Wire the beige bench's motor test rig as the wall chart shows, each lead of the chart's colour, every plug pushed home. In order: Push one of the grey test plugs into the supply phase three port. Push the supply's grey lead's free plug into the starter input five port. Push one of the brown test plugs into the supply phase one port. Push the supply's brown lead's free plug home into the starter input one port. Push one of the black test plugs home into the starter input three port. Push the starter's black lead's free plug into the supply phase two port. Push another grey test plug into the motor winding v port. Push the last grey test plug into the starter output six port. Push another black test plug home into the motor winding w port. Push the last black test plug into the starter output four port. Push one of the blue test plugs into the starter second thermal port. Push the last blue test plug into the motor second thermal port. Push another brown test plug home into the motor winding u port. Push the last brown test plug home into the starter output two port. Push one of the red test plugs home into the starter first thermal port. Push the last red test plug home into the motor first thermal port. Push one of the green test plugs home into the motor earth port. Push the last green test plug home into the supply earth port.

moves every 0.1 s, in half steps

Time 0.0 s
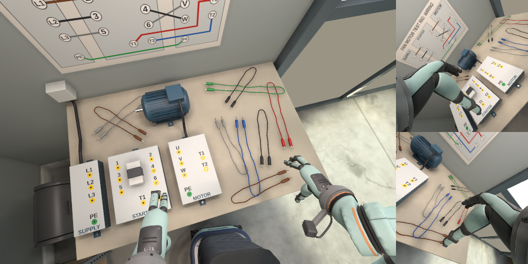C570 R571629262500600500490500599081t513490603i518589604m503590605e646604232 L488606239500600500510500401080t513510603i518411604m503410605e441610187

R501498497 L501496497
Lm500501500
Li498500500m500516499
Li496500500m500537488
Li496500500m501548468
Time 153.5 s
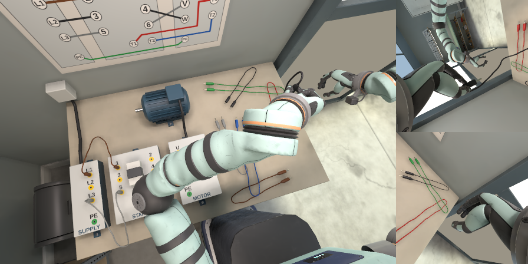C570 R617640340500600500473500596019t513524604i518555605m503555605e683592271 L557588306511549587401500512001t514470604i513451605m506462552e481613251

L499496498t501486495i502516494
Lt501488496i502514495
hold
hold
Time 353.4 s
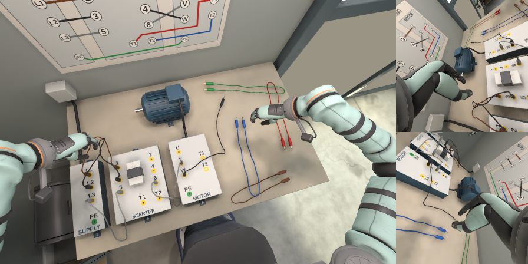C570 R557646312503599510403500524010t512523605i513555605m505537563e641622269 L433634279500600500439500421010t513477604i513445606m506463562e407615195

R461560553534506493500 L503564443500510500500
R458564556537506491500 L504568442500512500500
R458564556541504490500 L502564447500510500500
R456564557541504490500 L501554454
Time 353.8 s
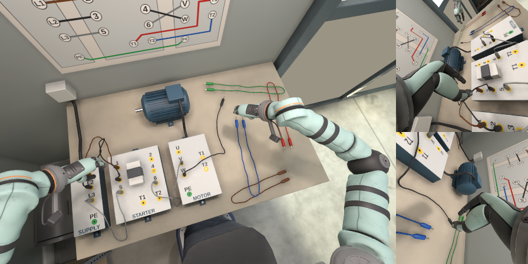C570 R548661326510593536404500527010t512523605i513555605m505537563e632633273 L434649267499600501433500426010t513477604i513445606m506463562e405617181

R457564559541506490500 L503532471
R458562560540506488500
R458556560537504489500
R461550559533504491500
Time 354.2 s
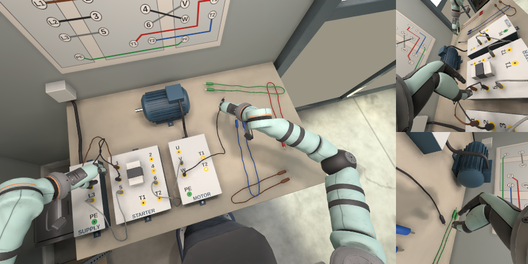C570 R538674340519579559405500531010t512523605i513555605m505537563e619645276 L434652265499600501433500426010t513477604i513445606m506463562e405617177

R475548549527504491500
R489548537519502494500
R502542527
R508536519504500500500 L503496497
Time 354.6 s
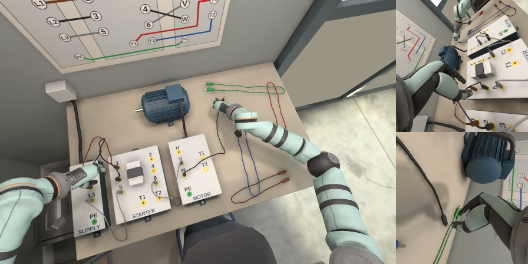C570 R536684349523571567405500532010t512523605i513555605m505537563e612651275 L434652265500600501433500426010t513477604i513445606m506463562e405617177

R506522510
R503506503
hold
hold
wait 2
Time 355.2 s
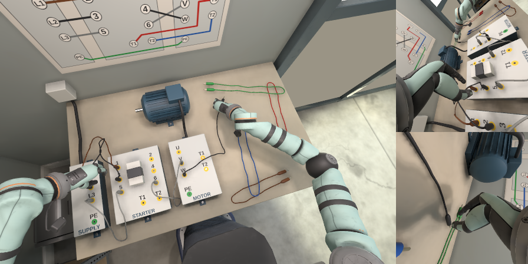C570 R536687350523571567405500532010t512523605i513555605m505537563e611653275 L434652264500600501433500426010t513477604i513445606m506463562e405617177

hold
R504496498
hold
R504496498
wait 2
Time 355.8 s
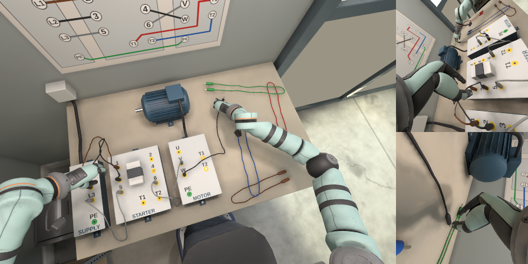C570 R537687350523571567405500532010t512523605i513555605m505537563e611653275 L434652264500600501433500426010t513477604i513445606m506463562e405617177

R503508503
R505520507
R505522507
R504518505
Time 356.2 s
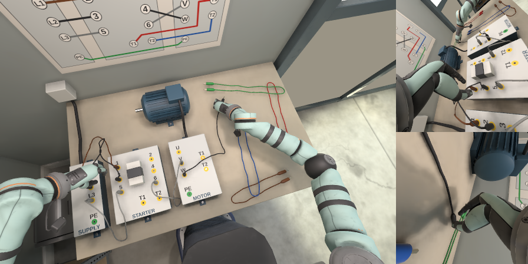C570 R537691351523571567405500532010t512523605i513555605m505537563e610654275 L434652265500600501433500426010t513477604i513445606m506463562e405617177

R504514505
R503512503
hold
R502500499
Rt501504500i500497500
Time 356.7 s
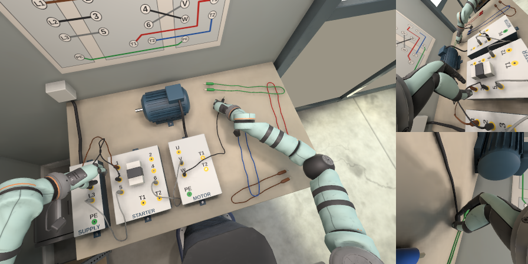C570 R537693352523570567405500532010t512523605i513555605m505537563e609655274 L434652264500600501433500426010t513477604i513445606m506463562e405617177

Rt501506500i501495500
hold
Rt501506500i501494500
Rt501506500i501494500
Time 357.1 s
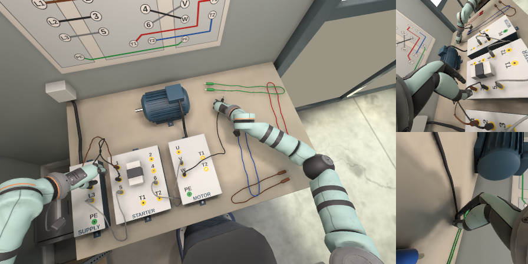C570 R537693352522570567405500532004t512528605i513552606m505537563e609655274 L434652264500600501433500426010t513477604i513445606m506463562e405617177

Rt501506500i501493500
Rt501507497i501492497
Rt502517493i503481492m500500497
Rt504527486i506472485
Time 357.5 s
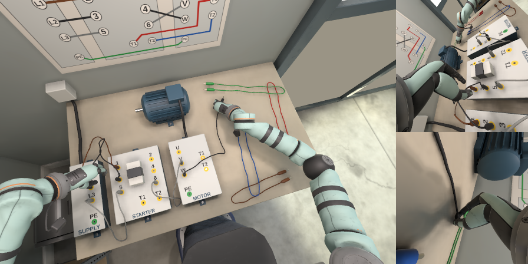C570 R537693352522570567405499532001t513530605i513550606m505537562e609655274 L434652264500600501433500426010t513477604i513445606m506463562e405617177

Rt504529485i506471484
Ri506470484m500500497
hold
Rm500500497
Rm500500497
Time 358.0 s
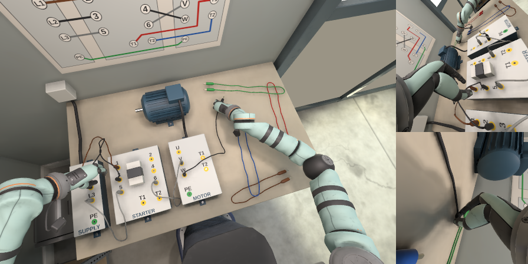C570 R537693352522570567405499532000t513532604i513550606m505537558e609655274 L434652264500600501433500426010t513477604i513445606m506463562e405617177

hold
hold
Rt503527486m500500498
hold
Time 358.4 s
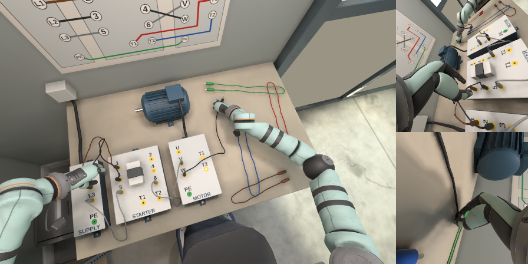C570 R537693352522570567405499532000t513532604i513550606m505537555e609655274 L434652264500600501433500426010t513477604i513445606m506463562e405617177

hold
R504488498m500501498
R504474498
R501460497t503525488i505473486
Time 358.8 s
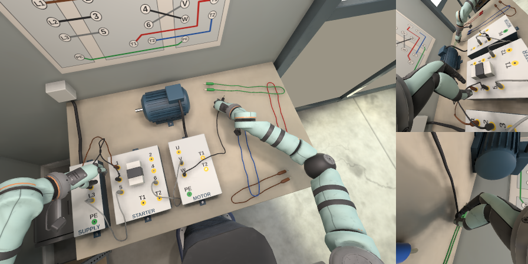C570 R537690352523571567405500532000t512532604i514550606m505538553e610654275 L434652265500600500433500426010t513477604i513445606m506463562e405617177

R500450496498500501500t502517493i503480491m500500499
R498438494490500502500t502512496i502484494
R495426493484500504500
R491410489480500508500
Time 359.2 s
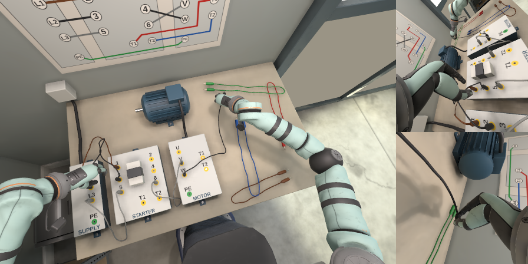C570 R536676351521576561405500532001t512530605i513550606m505538552e611647278 L434652264500600501433500426010t513477604i513445606m506463562e405617177

R487396484473498509500t503515495i503485494
R484390481470498510500t503518493i503483493
R479392476468500511500t504521491i504480491
R468402463468498511500t504523490i504477490
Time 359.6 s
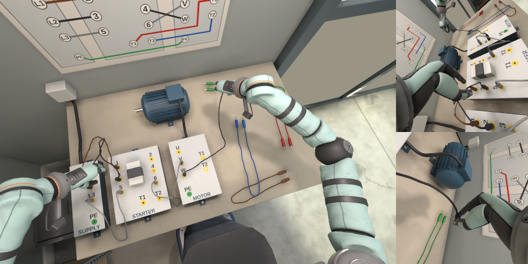C570 R531653346514590542405500531001t512530605i513549606m505538552e608633282 L434652265500600501433500426010t513477604i513445606m506463562e405617177

R457414453466498512500t504526488i505475487
R448430441466498512500t504523490i505477489
R440446434465498510500t504521491i504479490
R436462429463498511500t503517494i503483493
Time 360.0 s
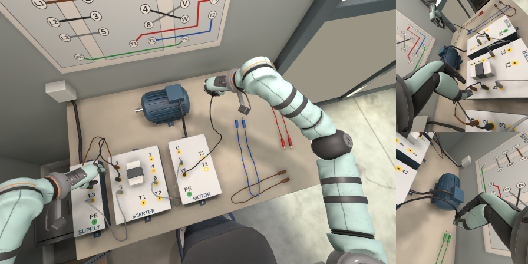C570 R518640331506598517404501529001t512530605i513549606m505538552e599622285 L434652264500600500433500426010t513477604i513445606m506463562e405617177

R435472425464498513500t504520492i504480492
R434482423464500513500t503517493i503483493
R434490423463500511500t503520492i504480492
R432496424463498511500t503523490i504477489
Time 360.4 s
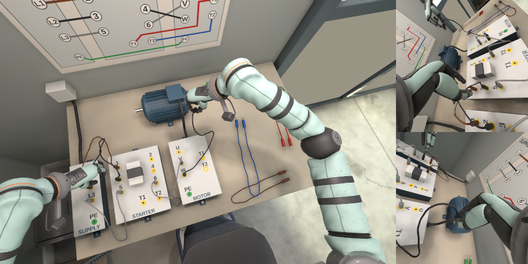C570 R503637314498599489404501529001t513530605i513549606m505538552e590620285 L434652264500600501433500426010t513477604i513445606m506463562e405617177

R432500424464498513500t504526488i505475487
R431504422464498513500t504528486i506472485
R434508423463498511500t505529485i505471484
R434512423465498510500
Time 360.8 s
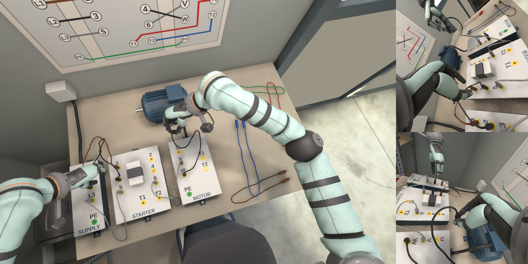C570 R487639296491592462404501527000t512531604i514549606m505538552e579623283 L434652264500600501433500426010t513477604i513445606m506463562e405617177

R434520423466498512500
R438536428468498511500
R445552434469500508500
R457570448471500508500t505526488i505474487
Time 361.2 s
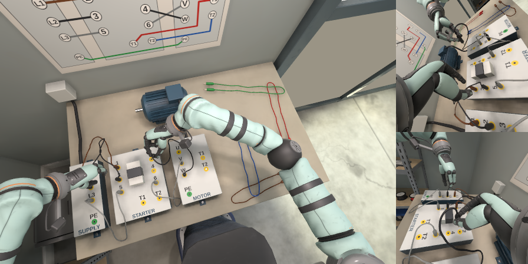C570 R473648280485579441403501526000t512531604i514549606m505538552e570632280 L434652264500600501433500426010t513477604i513445606m506463562e405617177

R470580465473500509500t505527487i505473486
R485576478480500508500t504521491i504479490
R495566487487500505500t503514495i503486494
R500554494t503517494i503483493
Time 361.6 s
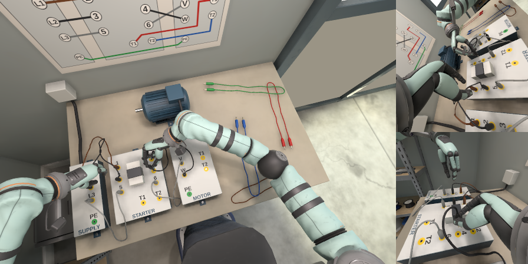C570 R469665276482570430403501525001t513531604i514550606m505538552e567646274 L434652265500600501433500426010t513477604i513445606m506463562e405617177

R503542497498500501500t503515495i503484494
R504522498t502514495i502485494
hold
hold
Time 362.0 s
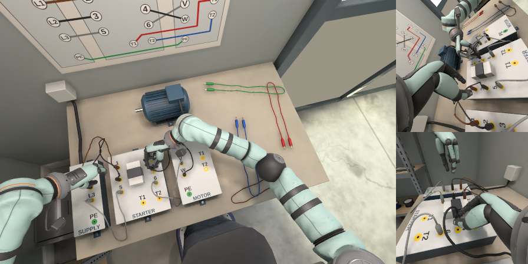C570 R469669276482569430403501525001t513530605i513550606m505538552e566649273 L434652264500600501433500426010t513477604i513445606m506463562e405617177

hold
hold
R502498495
R501502493
R501504491
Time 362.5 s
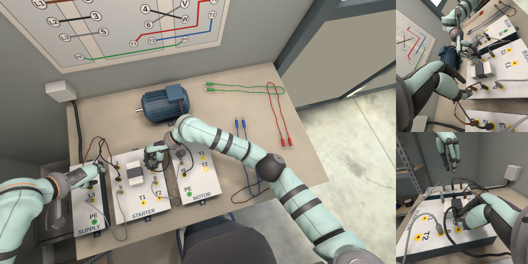C570 R469670275482569430403501525001t513530605i513549605m505538552e566650273 L434652264500600501433500426010t513477604i513445606m506463562e405617177

R504504494
R506502500
R508502503
R508504503
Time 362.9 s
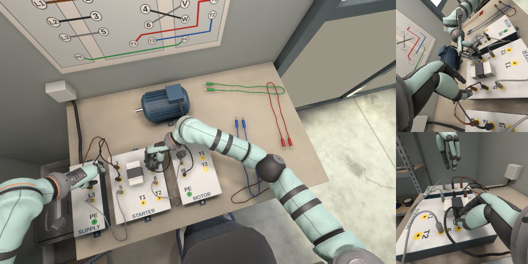C570 R469671275482569430403501525001t513530605i513549605m505538552e567650272 L434652264500600501433500426010t513477604i513445606m506463562e405617177

R504506500
R501506497
hold
Rt502516494i503484494
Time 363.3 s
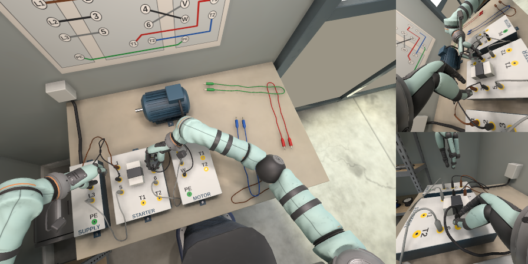C570 R469673276482569430403500525001t513530605i513549605m505538552e567651272 L434652264500600501433500426010t513477604i513445606m506463562e405617177

R504500498t502519493i503482493
Rt502522491i504479491
Rt502525489i504476489
Rt503527487i506474486
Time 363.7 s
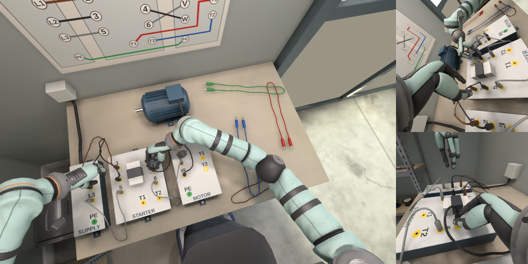C570 R469673276482569430403500525000t514531605i513549606m505538552e567651272 L434652264500600501433500426010t513477604i513445606m506463562e405617177

Rt503529485i506471484
hold
Rt504533482i507468481
R503504497t505538477i508464476
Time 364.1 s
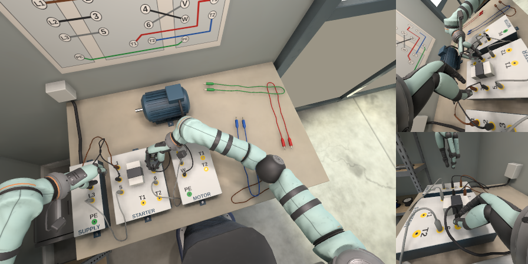C570 R469673276482569430403500525000t514531604i513549605m505538552e567651272 L434652264500600501433500426010t513477604i513445606m506463562e405617177

R503508497t505538475i508463474
R504512498
R502514499
R503512497
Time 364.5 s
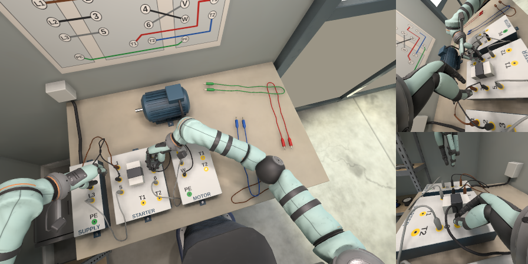C570 R469674276482569430403500525000t514532604i514549605m505538552e567652272 L434652264500600501433500426010t513477604i513445606m506463562e405617177

R505514496
R506516498
R504520498
hold
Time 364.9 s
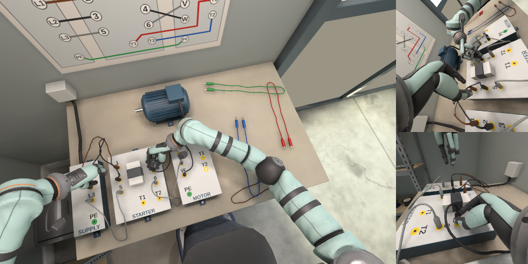C570 R469675276481569430403500525000t516533604i514550606m505538552e567653271 L434652264500600501433500426010t513477604i513445606m506463562e405617177

hold
R503506497
R503502497
hold
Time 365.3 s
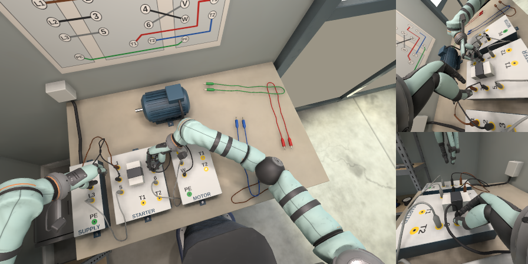C570 R469676276482569430403500525000t515533604i514550606m505538552e567653271 L434652264500600501433500426010t513477604i513445606m506463562e405617177

hold
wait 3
R504502498t501521491i503478490
R504500498t500501500i500499500
Rt500499500i500501500
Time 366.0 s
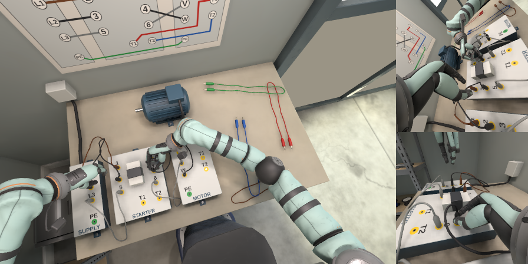C570 R470676276482569430403500525000t515532604i514551606m505538552e567653271 L434652264500600501433500426010t513477604i513445606m506463562e405617177

Rt500499500i499502500
Rt500499499
R504494498t500498499i500502499
R506480508t499493500i500504499m500499504
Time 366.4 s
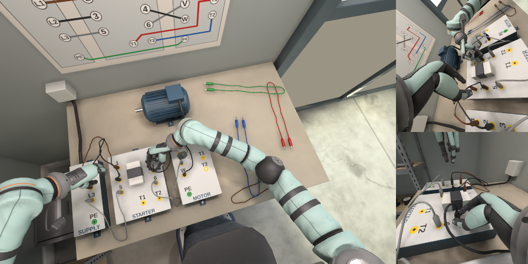C570 R470676276482569430403501525004t515530604i514554606m505538552e567653271 L434652265500600501433500426010t513477604i513445606m506463562e405617177

R509466522502500499500t498493500i499504499m500498506
R517454530508498499500t498495501i499502500m500499507
R523442536514496497500i499499500m500500506
R538430534524496495500m500500502
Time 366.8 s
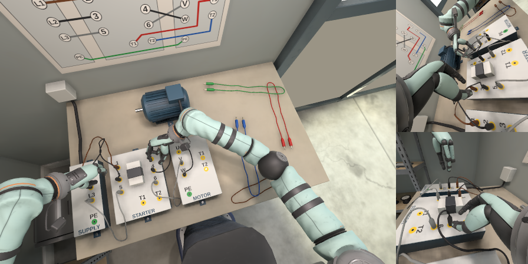C570 R473667283484573434403501524011t513523604i513557605m505536559e568646275 L434652265500600501433500426010t513477604i513445606m506463562e405617177

R554424532532494493500m500500502
R573436531536492492500m500500502
R588452531539492490500
R595468532542492492500e576466523
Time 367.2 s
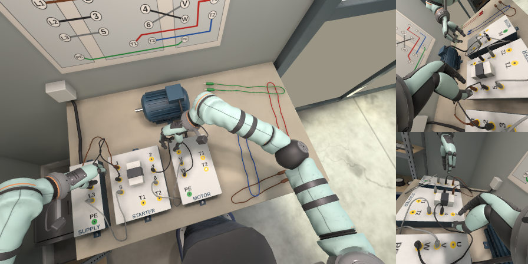C570 R488654291491589456402500520010t513523605i513555605m506536562e580636282 L434652264500600501433500426010t513477604i513445606m506463562e405617177

R595480532542490492500
R595488532542490492500
R595492532545490493500
R597496532545490493500
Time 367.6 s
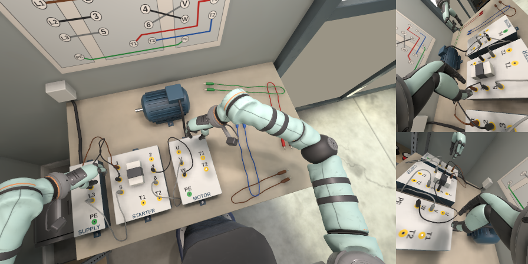C570 R509652299498599488401500513010t513523605i513555605m506536562e599632284 L434652265500600501433500426010t513477604i513445606m506463562e405617177

R598500533545492493500
R596506534545492494500
R595512532543490495500
R595520532543490495500
